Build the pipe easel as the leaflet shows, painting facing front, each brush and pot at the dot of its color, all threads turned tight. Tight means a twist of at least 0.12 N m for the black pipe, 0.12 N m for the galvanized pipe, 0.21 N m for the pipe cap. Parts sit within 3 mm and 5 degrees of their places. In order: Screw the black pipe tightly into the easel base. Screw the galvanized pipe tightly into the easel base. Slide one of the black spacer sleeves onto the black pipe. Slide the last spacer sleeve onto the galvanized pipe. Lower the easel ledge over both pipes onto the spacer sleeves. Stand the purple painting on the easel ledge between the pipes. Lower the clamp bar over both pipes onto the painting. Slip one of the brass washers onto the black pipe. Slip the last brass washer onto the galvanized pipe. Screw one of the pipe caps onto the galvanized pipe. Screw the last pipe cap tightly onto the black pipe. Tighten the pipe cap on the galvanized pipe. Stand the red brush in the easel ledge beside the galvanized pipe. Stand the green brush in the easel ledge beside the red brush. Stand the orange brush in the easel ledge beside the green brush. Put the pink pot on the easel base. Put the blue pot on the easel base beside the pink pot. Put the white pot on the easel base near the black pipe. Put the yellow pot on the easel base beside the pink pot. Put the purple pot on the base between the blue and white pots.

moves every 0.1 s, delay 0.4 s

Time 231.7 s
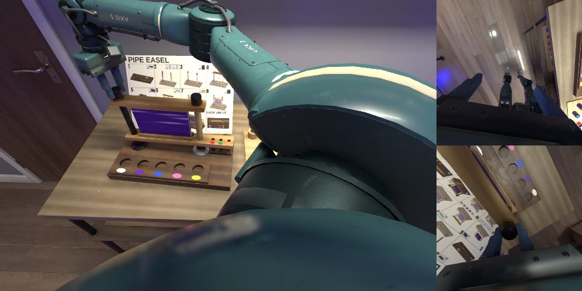C548 R422586376498600502446501416031e495538352 L401571242501600499556500583110e387528170 E444548

R500501499499554500500
R500501499499554500500e498497499
R500501499499554500500
R500501499499553500500
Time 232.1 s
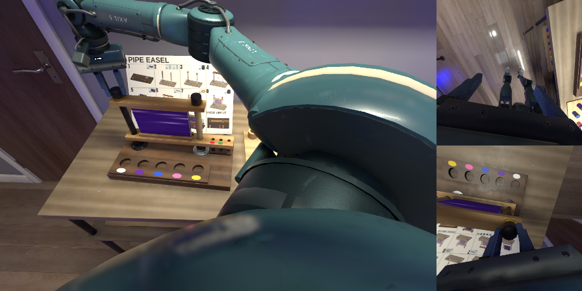C548 R422587376500600503401500483031e494539352 L401571242501600499556500583110e387528170 E444548

R500501499499554500500
R500501499499554500500
R500500500499554500500
R500500500499550500500
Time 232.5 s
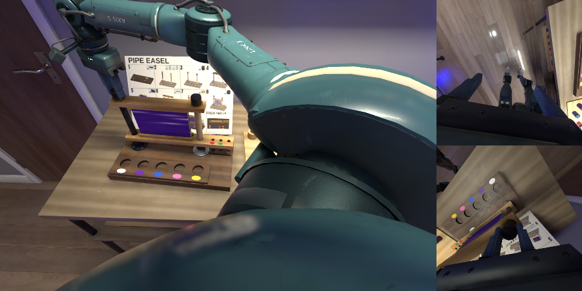C548 R422587376501600502420499560031e493538352 L401571242501600499556500583110e387528170 E444548

R500500499500531500500
hold
R500500500
hold
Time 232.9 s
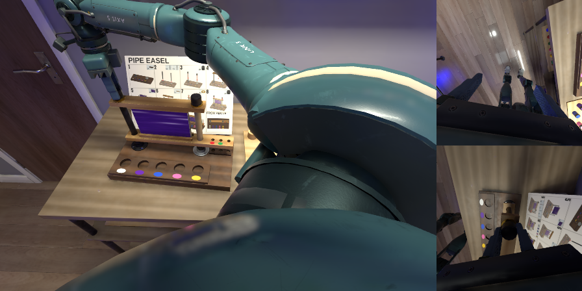C548 R422587376501600501490499599031e493539351 L401571242501600499556500583110e387528170 E444548

R500501500500500500512
hold
R500500500
hold
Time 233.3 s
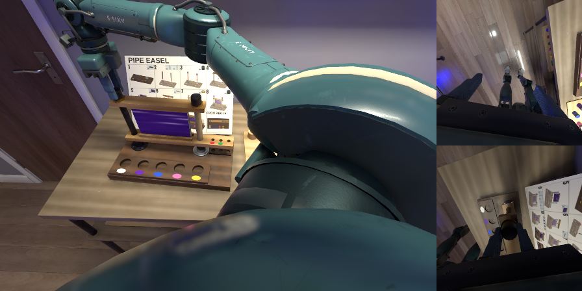C548 R422587376501600501507499600031e493539351 L401571242501600499556500583110e387528170 E444548

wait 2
R500500500500477500500
R500500500500453500500
R500500500500445500500
R500500500500445500500
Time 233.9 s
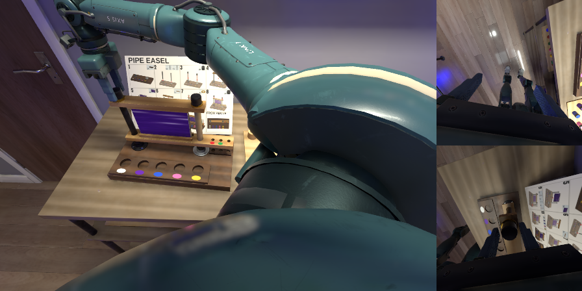C548 R422587376501600501507499600043e493539351 L401571242501600499556500583110e387528170 E444548

R500500500500445500500
R500500500500445500500
R500500499500445500500
R500500499500444501500
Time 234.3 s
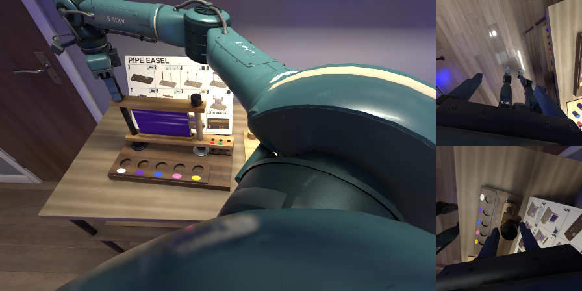C548 R422587376501600501454499589043e493539351 L401571242501600499556500583110e387528170 E444548

R501500500500445501500
R501500501500445500500
R500500500500445500500
R500500500500445500500
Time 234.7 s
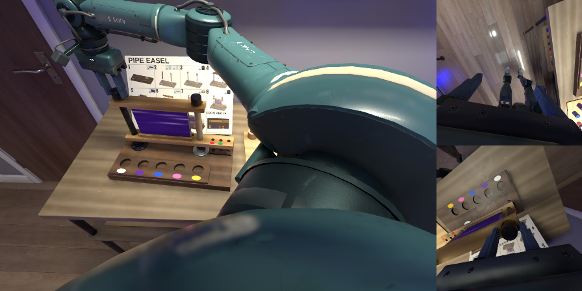C548 R422587376501600502403500524043e494539352 L401571242501600499556500583110e387528170 E444548

R500500500500445500500
R500500500500446500500
R500501500500445501500
R500501501500445501500
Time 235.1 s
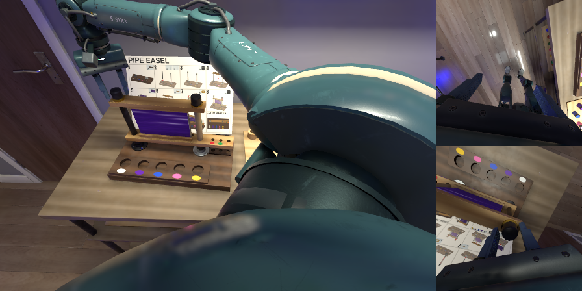C548 R422587376499600501417500444043e495539352 L401571242501600499556500583110e387528170 E444548

R500500501501445500500
R500499500501445500500
R500500500500445500500
R500500500500445500500
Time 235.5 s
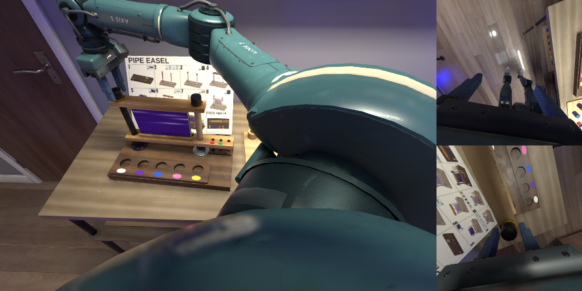C548 R422587376499600500486500401043e495539352 L401571242501600499556500583110e387528170 E444548

R500500500500445500500
R500500500500445500500
R500500500500446500500
R500500501500445500500
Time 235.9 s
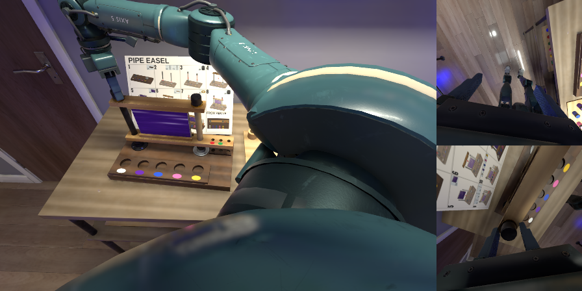C548 R422587376499600500564501424043e494539352 L401571242501600499556500583110e387528170 E444548

R500500501500446500500
R499500500500445500500
R499500499500445500500
R500500499500449500500
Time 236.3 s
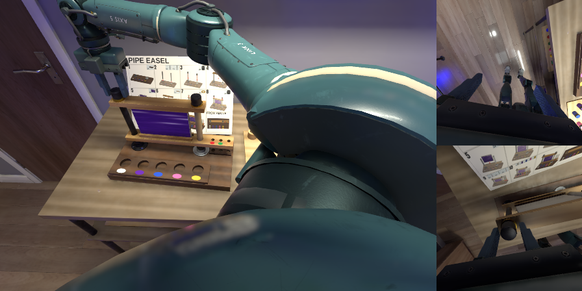C548 R422587376500600499600500497043e494540352 L401571242501600499556500583110e387528170 E444548

R500500500500468500500
hold
hold
hold
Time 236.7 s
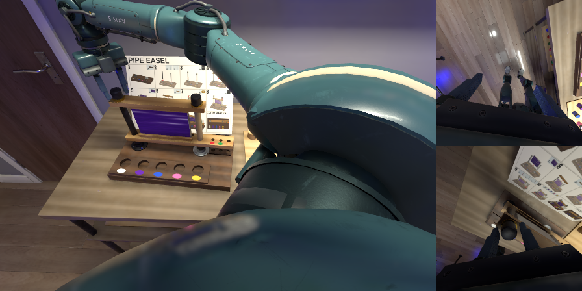C548 R422587376501600499569500572043e493539351 L401571242501600499556500583110e387528170 E444548

R500500500500500500460
R500500500500500500460
R500500500500500500460
hold
hold
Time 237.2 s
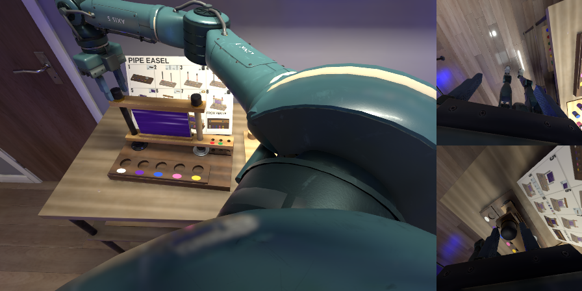C548 R422587376501600500546500589043e492539351 L401571242501600499556500583110e387528170 E444548

R500500500500500500461
hold
hold
hold
hold
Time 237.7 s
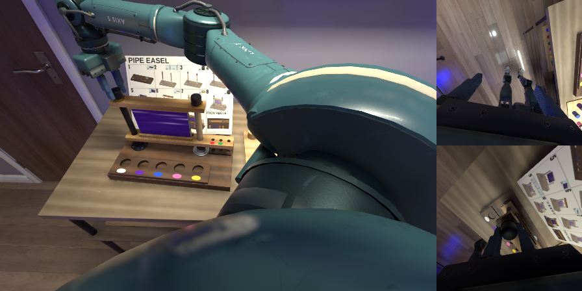C548 R422587376501600500546500589032e492539351 L401571242501600499556500583110e387528170 E444548

R500500500500523500500
R500500501500547500500
R501500501500555500500
R501500501500555500500e503497501
R501500501500554500500
R501500501500555500500
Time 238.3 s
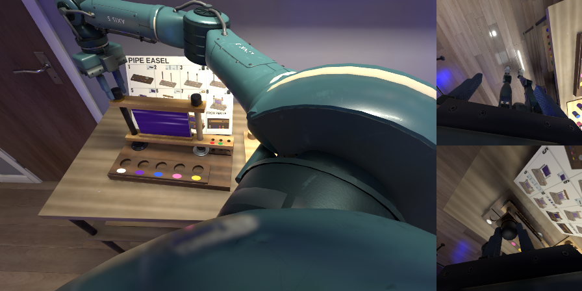C548 R422587376501600500566500575031e492539351 L401571242501600499556500583110e387528170 E444548

R501500501500556500500
R501500500500556500500
R502500500500556500500
R502500500499556500500
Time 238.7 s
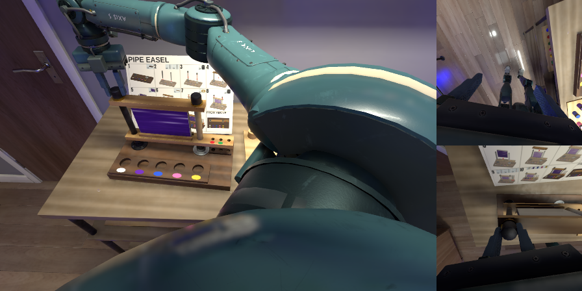C548 R422587376500600499600500502031e493538352 L401570242501600499556500583110e387528170 E444548

R502500500499555500500
R502500500500555499500
R502500500499556499500
R502500499499555499500
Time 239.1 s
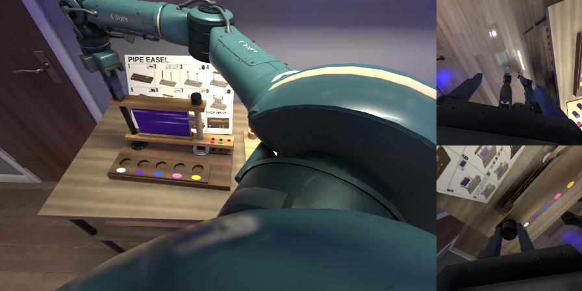C548 R422587376498600500567501426031e495538352 L401570242501600499556500583110e387528170 E444548

R502500499499555499500
R502500499499555499500
R501500499499556499500
R501500499499556499500
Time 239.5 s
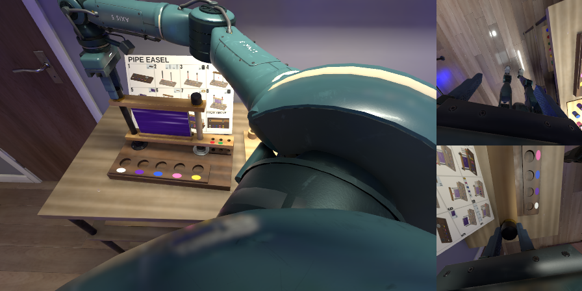C548 R422587376498600501490501400031e495539352 L401570242501600499556500583110e387528170 E444548

R501500499499555500500
R501500499499554500500e498497500
R501500499499554500500
R500500499500556500500
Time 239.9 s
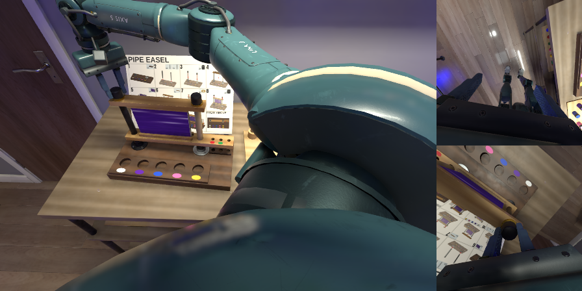C548 R422587376499600502419500441031e495539352 L401570242501600499556500583110e387528170 E444548

R500500499499556500500
R500500499499555500500
R500500499500555499500
R500500500500556499500
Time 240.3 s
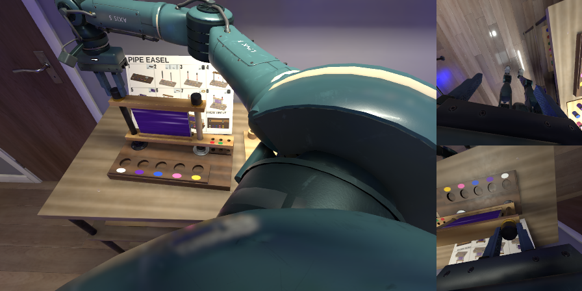C548 R422587376500600502402499520031e494538352 L401570242501600499556500583110e387528170 E444548

R500500500499555500500
R500500500499551500500
R500500500499532500500
hold
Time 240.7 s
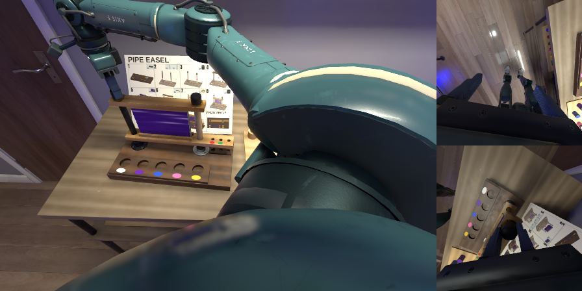C548 R422587376501600502449499586031e493538351 L401570242501600499556500583110e387528170 E444548

R500500500500502500500
hold
hold
R500500500500500500512
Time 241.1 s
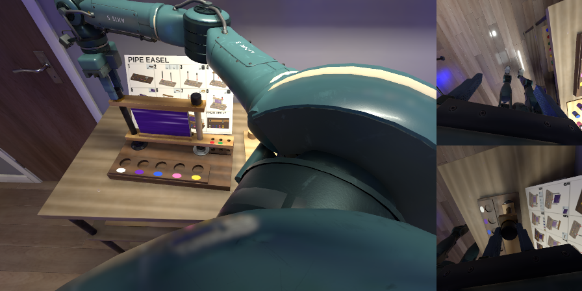C548 R422587376501600501507499600031e493539351 L401570242501600499556500583110e387528170 E444548

hold
hold
hold
hold
hold
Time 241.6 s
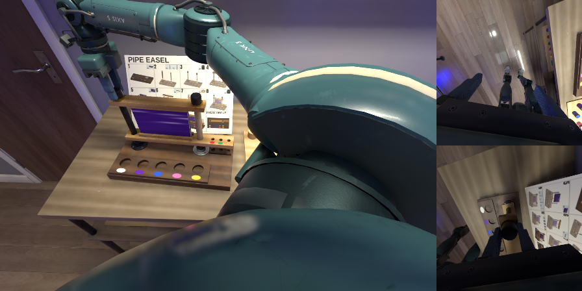C548 R422587376501600501507499600037e493539351 L401570242501600499556500583110e387528170 E444548

R500500500500477500500
R500500500500454500500
R500500500500445500500
R500500499500445500500
R500500499500445500500
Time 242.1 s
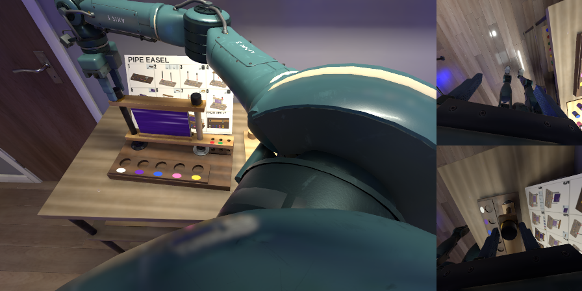C548 R422587376501600501503499600043e493539351 L401570242501600499556500583110e387528170 E444548

R501500500500445500500
R501500500500445500500
R500500500500445501500
R500500500500444501500
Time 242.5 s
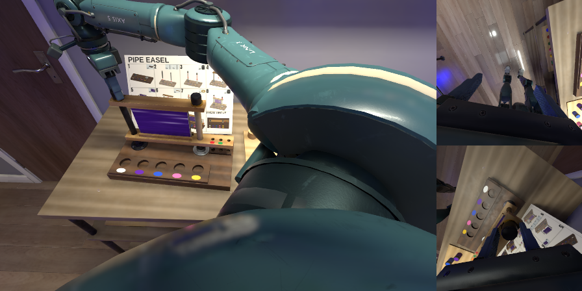C548 R422587376501600501429500570043e493539351 L401570242501600499556500583110e387528170 E444548

R501500500501445500500
R500500500501445500500
R500500500500445500500
R500500500500445500500
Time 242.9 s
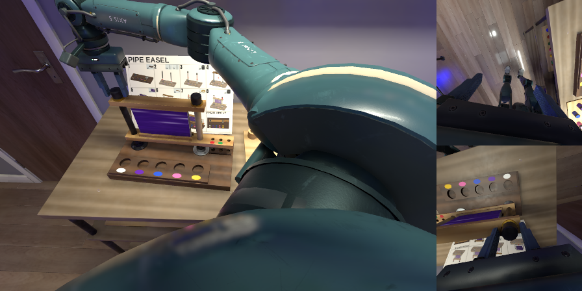C548 R422587376500600501400500494043e494539352 L401570242501600499556500583110e387528170 E444548

R500500501500444500500e500498500
R500500501500446500500
R500501500500445501500
R500501500500444501500
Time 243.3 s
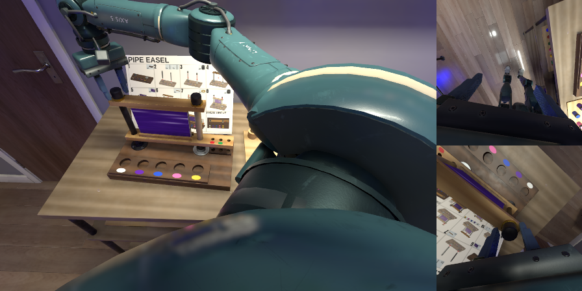C548 R422587376499600501438501421043e495539352 L401570242501600499556500583110e387528170 E444548

R500500501500445500500
R500500500500445500500
R500500500500445500500
R500500500500445500500
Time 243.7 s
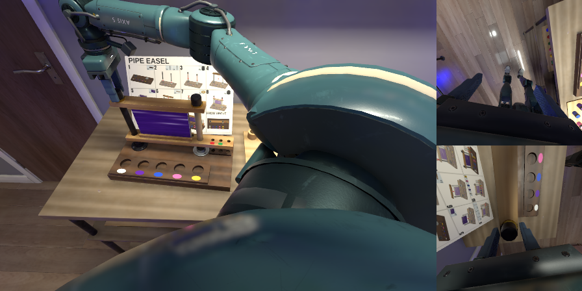C548 R422588376498600500517501401043e495540352 L401571242501600499556500583110e387528170 E444548

R500500500500445500500
R500500500500445500500
R500500501500445500500
R499500500500445501500
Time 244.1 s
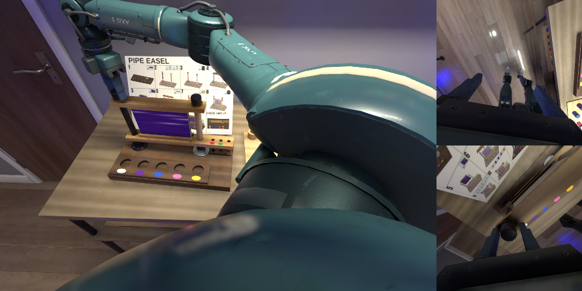C548 R422588376499600499584500446043e494540352 L401571242501600499556500583110e387528170 E444548

R499499500500446501500
R500500500501445500500
R500500500501448500500
R500500500500468500500
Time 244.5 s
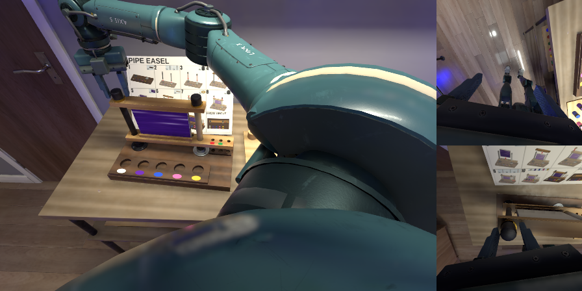C548 R422588376501600499596500527043e493540351 L401571242501600499556500583110e387528170 E444548

R500500500500488500500
hold
hold
R500500500500501500460
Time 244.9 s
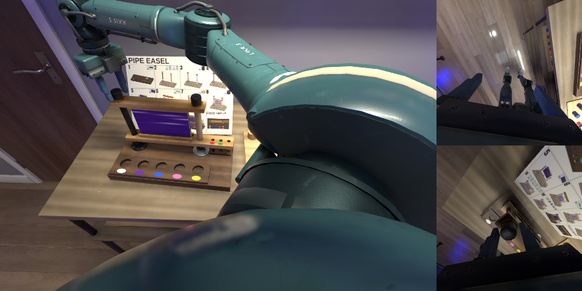C548 R422588376501600500550500586043e493540351 L401571242501600499556500583110e387528170 E444548

R500500500500501500460
R500500500500500500460
R500500500500500500467
hold
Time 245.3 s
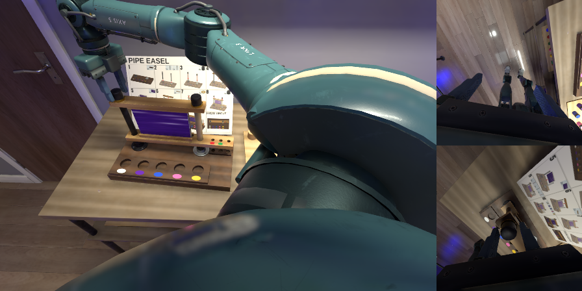C548 R422588376501600500546499589043e493540351 L401571242501600499556500583110e387528170 E444548

hold
hold
hold
R500500500500523500500
R500500500500547500500
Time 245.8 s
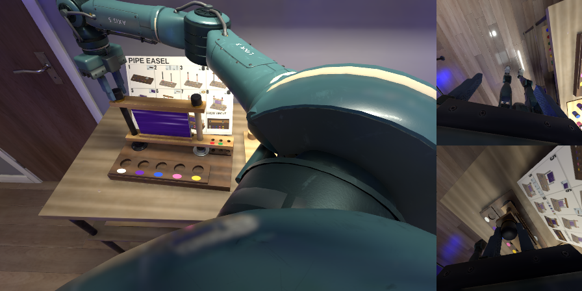C548 R422588376501600500547500588031e493540351 L401571242501600499556500583110e387528170 E444548

R501500501500555500500
R501500501500554500500
R501500501499555500500
R501500501499555500500e501498501
R501500500500555500500
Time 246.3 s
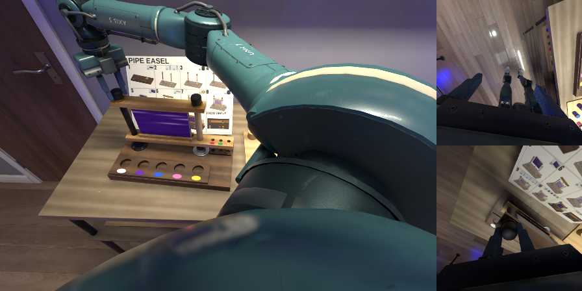C548 R422588376500600500581500559031e493540351 L401571242501600499556500583110e387528170 E444548

R501500500500555500500
R501500500499555500500
R502500500499555500500
R502500500500555499500
